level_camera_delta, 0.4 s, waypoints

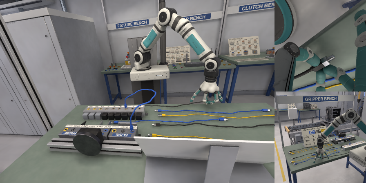R 410 445 711, 0 100 0, -18 0 -98, 12, tips 0 -14 132, 93 -31 144, 7 12 132, -8 12 132, -90 -29 145. Base. Camera 473, -4 41 91, 99 11 0

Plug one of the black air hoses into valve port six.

R593499484500499499488t500507496i499501500m500493496r500492495l501500500 B500500500
